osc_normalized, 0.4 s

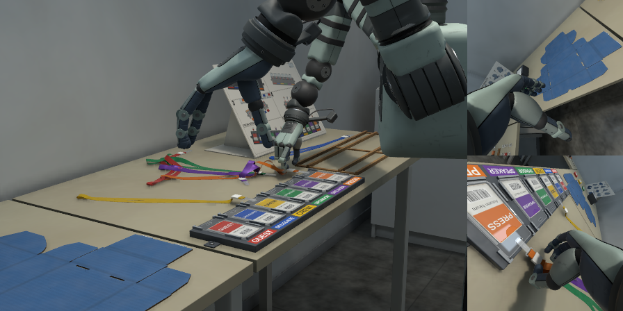R 337 -326 25, 2 -4 -100, 38 93 -3, 16, tips 14 19 91, 14 59 92, 5 37 62, -8 33 55. L 327 456 271, 0 0 -100, -100 0 0, 81, tips 13 10 103, 18 -89 104, 3 -90 105, -11 -90 102. Base. Camera 173 1155 427, 20 -95 -24, -98 -20 -2

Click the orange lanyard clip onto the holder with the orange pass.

[0.001, -0.001, 0.023, 0.000, 0.000, 0.000, 0.60, 0.000, 0.000, 0.000, 0.000, 0.000, 0.000, 0.000, 0.000, 0.000, 0.000, 0.000, 0.000, 0.000, 0.000, 0.000, 0.000, 0.000, 0.000, -1.00, 0.000, 0.000, 0.000, 0.000, 0.000, 0.000, 0.000, 0.000, 0.000, 0.000, 0.000, 0.000, 0.000, 0.000, 0.000]
